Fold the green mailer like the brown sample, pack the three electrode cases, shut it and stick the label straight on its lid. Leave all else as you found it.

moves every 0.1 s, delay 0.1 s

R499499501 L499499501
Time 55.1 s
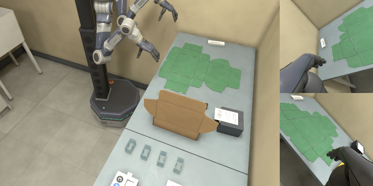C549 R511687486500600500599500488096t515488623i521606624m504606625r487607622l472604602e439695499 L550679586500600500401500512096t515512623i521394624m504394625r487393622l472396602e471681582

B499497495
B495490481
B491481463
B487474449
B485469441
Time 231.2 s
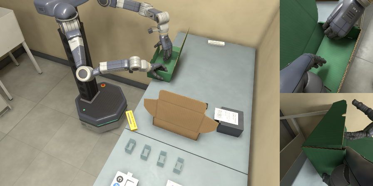C549 R535720476563572471545496589006t512538622i521559623m504559624r487560621l472560609e419698461 L534705522474592530443460572096t515512623i521395624m504394625r487394621l472396602e511665598

L494501498506477505500l500501501
L496513497504483504500
L499525497502490502500i500502501r500502500
L501525499t500499501m500502500
L501519499
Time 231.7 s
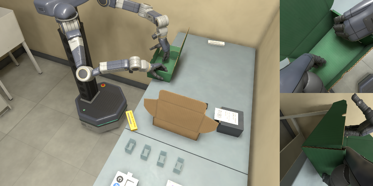C549 R535720476563572471545496589006t512538622i521559623m504559624r487560621l472560609e419698462 L530710520457587525425450544096t515512623i521395624m504394625r487394621l472396603e510666593

L501516499500500500500m500501500
L501514499t499497501i500502500m500503500r500503500l500502501
L502510499t499491502i500504501m500503500
L502508499t500480504i500509502m500504501r500504500l500503502
L502507499t501466503i500514502m500506501r500505500l500504502
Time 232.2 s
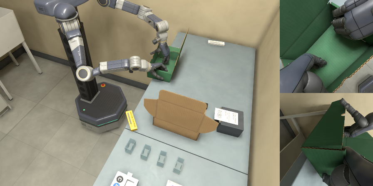C549 R535720476563572471545497589006t511538622i521559623m504559624r487560621l472560610e419698462 L531716520457587524424451543093t515509624i521401626m504400625r488398621l472398604e509669593

L502507499t501456501i499516502m500509501
L503507499t502460498i499512500m500508500
Rt505511497 L504507498t503466494i500508498m500507499r500503500l500501500
L506507497t501515497i501489496m500502499r500508500l500505502
Lt501531497i501481496m500495500r500502500l500499500
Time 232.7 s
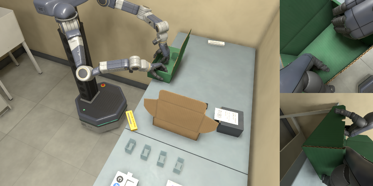C549 R535720475563572469546497589009t511534623i521559623m504558624r488559621l472559609e419698462 L531717520457587524425451544041t515474626i520425629m504411625r488403621l472405607e508670592

Lt500536496
L501503499t500517498i500487499m500492501
Lt499501500i500487499m500492500
R501501500500500500500 L501501500500500500500t500494501i500486498m500491500r500498500
Lt500494501i501484498m500490500
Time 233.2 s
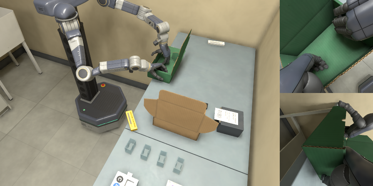C549 R535720475563572469547497588009t512534624i521559623m504558624r488559621l472559609e419698462 L532718519457587524425451543078t515506623i521415626m504411625r488406621l473406607e508670591

R501502501m500497499 L501502500i501485498m500491501
Rt503510497r500499500l500499500 Li501484498r500501500
Li501485497m500491500
R499504503500498498500 L500505501t500497500i500495499m500498500r500503500l500501500
R497510504500497496500t503511496 L502509501501500501500t500491501i500503500m500502500
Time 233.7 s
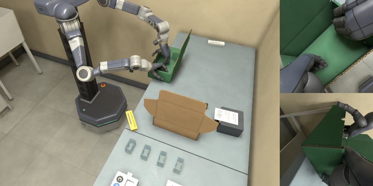C549 R536720475562572469547498588007t513536623i521559623m504558624r487559621l472559609e420698461 L532717519458587524424451544078t515501624i521408626m504406626r487406621l473406607e508669592

R496515505500496495500 L502511501502500502500t500482501i500508501m500505500r500504500l500502501
R496515505t504513496 L501511502t501472498i500513500m500508499
Lt500502499i500495499m500498500
R498515503 Lt499505499i500492499
Lt499508500i500491500m500494501
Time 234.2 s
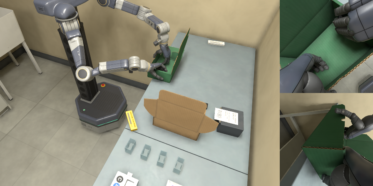C549 R535720476564571470546496589008t511535623i521558623m504558624r487559621l472559609e419699462 L533718519457587524425451543058t516490624i521419626m504415625r488410621l473409609e508670591

L502507501i500489500m500492501
Li500487500m499491501r500498501
Li500485499m499489501r500497501
Li500483499m499488501
L501507501t500499500i500482499m500488501r500496500
R498513503t506520493i500495499m501496499r500498499 Lt500498500i500481499m500487501
R498509502t508532485i499489496m501492497r500497499 Li500480498m500487501
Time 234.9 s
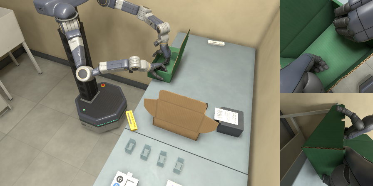C549 R535720476564571470546496589008t511535623i521558623m504558624r487559621l472559609e419699462 L533718519457587525425450543066t515498624i521418625m504415625r488412622l473409608e508669590

R499506503t509537480i499487495m501491496r501496499l500499499 Lt500498500i500479498m500486501
R499506503t509538480i499488495m500490496l501497499 Li500478498m500485501r500497500
Rr501496499 Li500476497
Rl500499500 Li500475497m500484501
R499508503i500488495l500499500 Li501474496
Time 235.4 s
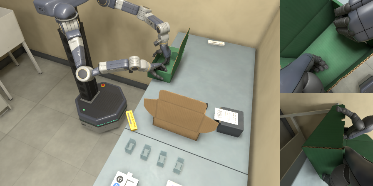C549 R535720476564571470546497589004t511537623i520555622m504556625r488557621l473558609e419699462 L533718519457587525425450543066t515496624i521417626m504414625r488410622l473409608e508669590

R500511503499497498500m501491495 Lm500484500
R500515503498497499500l500498500 Li501474495m500484500r500501500
R500518503498497499500 Li501473495m500484500r500502500
R500522503498497499500 Li501473494m500484500
R499525503497497499500 Li501473494
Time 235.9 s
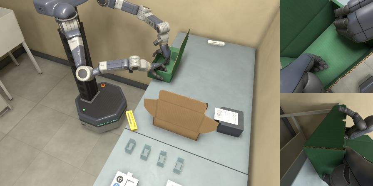C549 R535720476563571469546498589003t511537623i521555623m504556624r488557621l472557609e419699462 L532718519457587525425451543068t515496624i521414626m504411625r488409622l473409608e508669591

R499527503
hold
hold
R500526503 Li502477495m500488500
hold
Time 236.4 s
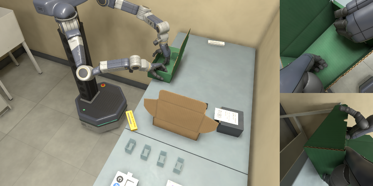C549 R535721476562572468546500589003t509537623i521555623m504556624r488557621l472557609e420698462 L532717519458587524424451544072t515496624i520409625m504408625r488410622l473409608e508669591

Li502478495m500489500
hold
Li502479495m499490500
R500522503 L503511500m499491500
R499514503 L501508501i502480495
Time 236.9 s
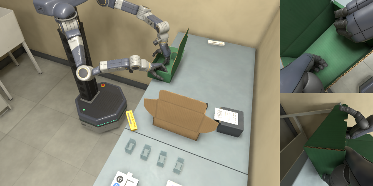C549 R535721476562572468546500589003t509537623i521555623m504556624r488557621l472557609e420698462 L532717519458587524424451544072t515496624i521409625m504408626r488410622l473409608e508669591

R498508503 L499506502m499492500
R496507504498497496500 L498506502i502481496m499493500
R494507505 L496506503i502483496m499494500
R493508506 L494506504i502485497m499495500
R492508506 L494507504i502488497m500498500
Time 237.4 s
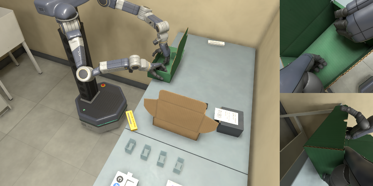C549 R535720476563571467545501589004t510537623i521555623m504556625r488557621l472557609e419699462 L532717519458587524424451543077t515496624i521403624m504405625r488410622l473409608e508670592

Li502491498m500500501
L498507502502501502500t500505500i501488498m500496500r500495500l499495498
L502505500502503502500i501489498m500497500
L504501499502504502500t500508500i501485497m500493499r500493500l500493497
R496509505 L501497501t500508500i501482495m500490499r500493500l500494497
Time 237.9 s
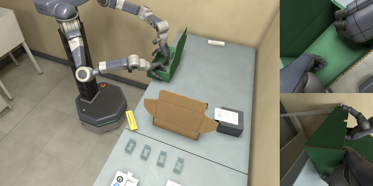C549 R534720476563570467545501589004t510537623i521555623m504556625r488557621l472557609e418700462 L532716519458587525425451545082t515500624i522403625m504403626r488405622l472406607e508670593

L498488503501501502500m500493499r500494500l500495497
L498475503t500506499i500490495m500497500r500493500l499494497
L499469502500503500500t500494500i499512503m500506500r500504500l500502501
L501479502498511498500i499518505r500504500e503489504
L503492503496517497500i499517504m500506500l500504502e503496509
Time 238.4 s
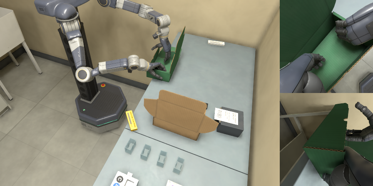C549 R533720477564570468544501590003t510538623i521556623m504557625r488558621l472558610e417700462 L532706520459587528429451550094t515505624i522393622m504398625r488400622l472401605e509665592

Re496502501 L505499502494520496500i499509502m500506501r500504500e502502510
L506503499494522496500r500503500e501503508
L507503498494522495500
L507503498493522495500t500497500i500504500m500505500r500504500l500503501
L507504498493522496500t500491501m500501500
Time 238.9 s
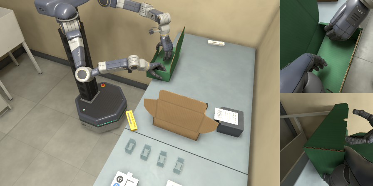C549 R533720477564570468543501590003t510538623i521556623m504557625r488558621l472558610e417699462 L537706520481593530454464581079t515500624i521406625m504406626r488406622l472405607e510666598

L507506498492521496500t500497500i500501500m500501500r500501500l500501500
L507510498488519496500t500495500i500502500m500501499r500503500l500502501
Rt506523490i500492497m500493497r500497499l500499500 L507516498486518497500t501484499i500509500m500506499
R497506502t501504499i500499500m500499500r500499500l500499500 L508522499486518498500t500499500i500501500m500501500r500502500
R497505501t500499500i500501500m500501500r500501500l500501500 L507523500488515498500t500505500i500499500m500501501
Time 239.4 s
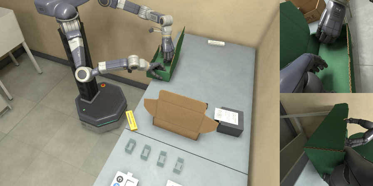C549 R533720477564570468543501590004t509537623i521556623m504557625r488558621l472558610e417699462 L541712518496599516483484597060t515487624i521414625m504410625r488410622l472408608e509673603

R498505501t500498500i500503500m500503500r500503500l500502500 L503520500493508498500
R496501501501500503500t501497500i500504500m500504500r500504500l501503500 L499517501m500501500
R492493503507500513500t502493500i500507501m500506500r500507500l500509500 L498516501e498505500
R490485504512500521500t504484500i500517501m500514500r500513500l500515500 L499516500e498503499
R491481504514500524500t504484500i500517501m500515500l500513500 L500518501
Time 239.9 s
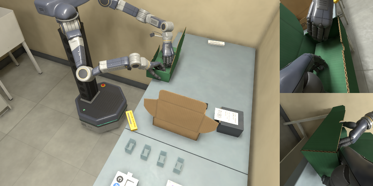C549 R530719478553580474543501590017t510531623i521563624m504563625r488564622l472564610e419696460 L543722518499600506494494600068t515495624i521411625m504412625r488410622l472409609e506681606

R495481502514500525500t503488501i500511501r500511500l501511499 L499522503
R499483500514500526500t502495501m500505500l500507499 L499522503504500501500m500496501
R502480497511504522500m500502500
R503471494504513514500t501500500 Li500497501m500495501
R502467490499521507500e502479491
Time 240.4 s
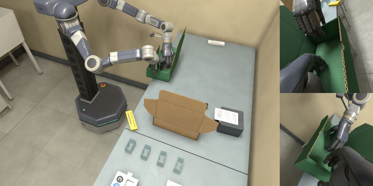C549 R527708479512599493548501588046t514516624i521577625m504577625r488577622l472579609e437678457 L543723517500600501494499600067t515495624i521413625m505414624r488410622l472409609e505683607

R501475486499525504500e495485489 Li500496501m499493502
R501487482502525504500 Li500496501
R500497481509524506500 Li500495501m499493502
R498503481515523507500 Li500495500
R497505479517523506500 L499521502m499492501
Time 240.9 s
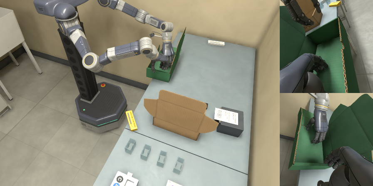C549 R526698471498600498581503558046t515516624i521577625m504577625r488577622l472579609e437671453 L543722518500600501493499600068t515495624i521412626m504413625r488410622l472409609e505683607

R496506478517523506500
R495506478517522507500 Li499494500m498492502
R496506479517522507500e490504497 Li499494500m498491502
R498506480517523506500e490505497
R500505482517523506500e492506498
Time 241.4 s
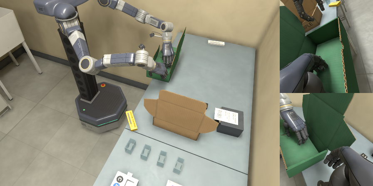C549 R523700461492593537599503514046t515516624i521577625m504577625r488577622l472579609e431676452 L543723518500600501494499600068t515495624i521412626m504412625r488410622l472409609e505683607

R502504486517522506500 Li500493500m499490502
R510502488515519506500
R525500487510513504500
R536498493505507502500 Li500493499m499490501
R538498511 Lm499489501
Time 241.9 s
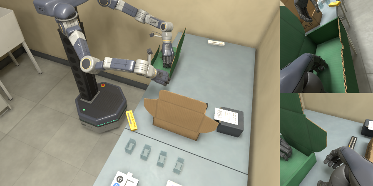C549 R530700455498581558598512486046t515516624i521577625m504577625r488577622l472579609e433675453 L543722518500600501494499600069t515495624i521412626m504412625r488410622l472409609e505683608

R531499520
R516500512 Li499493499m498489502
R504501502 Lm498489502
Li499493500
R501502498
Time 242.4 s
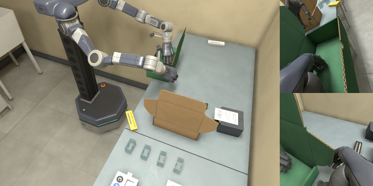C549 R540699462498581558598513485046t515516624i521577625m504577625r488577622l472579609e444670458 L543723518500600501494499600069t515495624i521411625m504411624r488410622l472409609e505683608

R497502502 Lm498488503
R486503510500498501500e483511492
R477502516497497501500
R475498521492497497500
R479494525486498494500 Lm498487502
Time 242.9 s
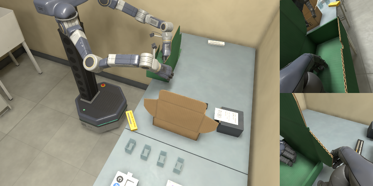C549 R533699466498584555598511487048t515516624i520581626m504577625r488577622l472579609e437674455 L543722518500600501494499600069t515496624i521412626m504412625r488410622l472409609e505683608

R487487526482500492500i501494500
R496483526480502492500i502493500 Lm498486502
R505483523479505491500i502494499 Li500491499m498486502
R513486520480507489500i502496499e504494498 Lm498486502
R519492518481509487500 Lm498486502
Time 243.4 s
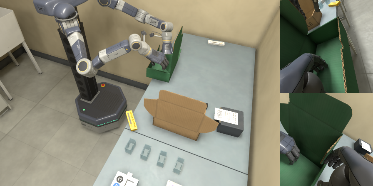C549 R529692478515597521598489481044t515517624i521575625m504577625r488577622l472579609e427679451 L543722518500600501494499600069t515496624i521411626m504411625r488410622l472409609e505683608

R524497516483510486500i501501500 Lm498486502
R529501514485510486500i501502501 Lm498486502
R533505510486510487500i501503501 Li500498500m498485503
R535509507489510488500i500504501 Li500501500m498484503
R532510503492508490500 Lm498484503
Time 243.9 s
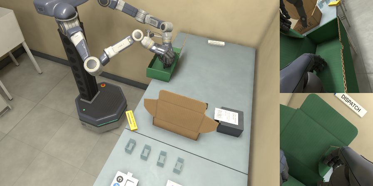C549 R543691484540591488586458470044t515517624i522574625m504577625r488577622l472579609e435681457 L543723517501600501494499600072t515496624i521404625m504412624r488410622l472409609e505683607

R519507501496504494500i500503500e510502510 Li500503500
R503503501i500503500e501500501 Li500504500
R484499507i500505500e492505497 Li500505501
R470496513i500505500e486508495 Li500506501m498483503
R465495515500499502500i500502500e485507494 Li500506501
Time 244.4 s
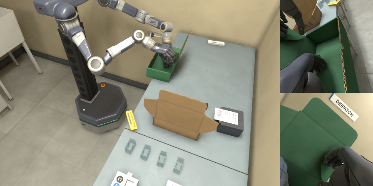C549 R544692488547586482580450468046t515517624i521577625m504577625r488577622l472579609e438684461 L543723517501600501494499600071t515496624i521406625m504413624r488410622l472409609e505683607

R464495515501498503500e486505494 L499513503i500507501
R464496515501496504500e486504493 L499491504506498502500i500508501
R469498514501493507500t500494500i500505500m500507500r500507500l500506500 L498469507503496501500i500507500m498484502
R485503512501486512500t500488500i500511500m500512500r500512500l500512500 L495454518498492500500i500500499m500500499
R498507511501479516500 L490453533495487499500i500498500m501511499e499497537
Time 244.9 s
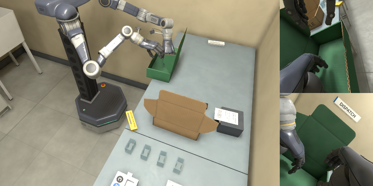C549 R526691495541590487587457475053t515514624i521581625m504581625r488581622l472583609e431687458 L543714519499600503489497599075t515496624i521414626m502396627r488410622l472409609e506681609

R504511509501476518500 L487461542496482499500i500497500m502513499e495500542
R506512506502475518500 L485470545499479500500e492502539
R507513502502476517500 L482478546501477501500m501504499e490502535
R509517500501476516500 L479485546503475502500t500507500i500493500m500494499r500493500l500494498
R512527500499476516500 L475496545503472502500t500515499i500486500m500485500r500486500l500489495
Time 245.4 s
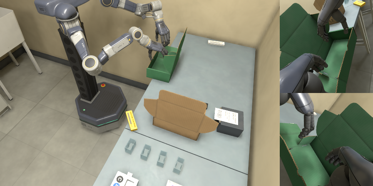C549 R528698499511599500598489518069t515505624i521589625m504589625r488589622l472591608e434676453 L534696543501600498453502588070t515496624i521411625m504410625r488410622l472409608e502682631

R514537501497477513500 L472508542502470501500t500515499m500485500r500489500
R511543501497480508500 L470520538501470501500i500492499r500491499l500492496
R506543499498485504500 L472523531501474501500i500496499l500496498e476522514
R501533498499492501500 L483514516501486500500m500499500
R499524498500497500500 L494504503501496500500r500498500
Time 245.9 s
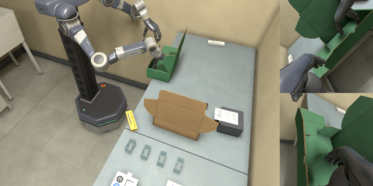C549 R534719499493600497586508551069t515505624i521589625m504589625r488589622l472591608e443676461 L519703563500600500416500553096t515512623i521395625m504394625r488394621l472396603e489691643

R499521499 L498501499
R499520499500499500500
R497520499m500503501
Rm500504501
Ri500503501m500505502
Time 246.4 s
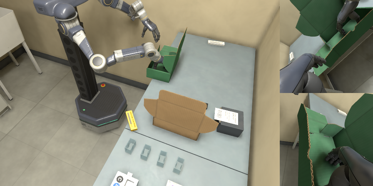C549 R534723499498600499585502553067t515505624i521587625m504586624r488589622l472591608e442680462 L518703563500600500415500552096t515512623i521394624m504394625r487393621l472396602e488692643

Ri500504501
R497518499m500507502
Ri499505501
Ri499506501m500508502 L502500499
L503501499
Ri499506500m501509502 L503501500
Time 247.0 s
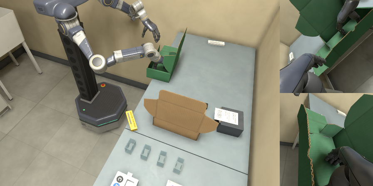C549 R534723499499600500585501553068t515504624i521587626m504587625r488589622l472591608e441681462 L518703563500600500415500553096t515512623i521394624m504394625r487393621l472396602e488692643

Ri499507499
hold
Rm500509501
Ri499508499m500510501
hold
Ri499508500m500511502
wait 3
Ri499508499m500511501
Rm500511502 Le499503497
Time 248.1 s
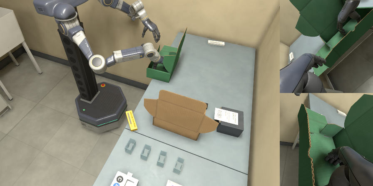C549 R534723499499600500584501554069t515504624i521588626m504588625r488589622l472591608e441681462 L518703563500600500415500553096t515512623i521394624m504394625r487393621l472396602e488692643

Rm500512502 Le493516488
L502501499e488526478
Ri499507499 Le486528474
Rm500513502 Le485525474
Ri499504500m500514502 Le485522474
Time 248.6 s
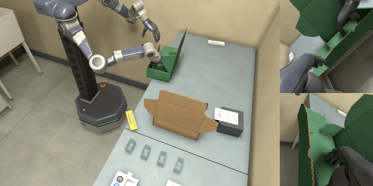C549 R534723499499600499585501553071t515504624i521593625m504588624r488589622l472591608e441681462 L518703563500600500415500552096t515512623i521394624m504394625r487393621l472396602e484701635

Ri500499500 Le485519474
Ri500498500m499516503 Le486517474
Ri500497500 Le487514476
R498518500497500506500i500495501m499517503
Ri500495501 L502501500
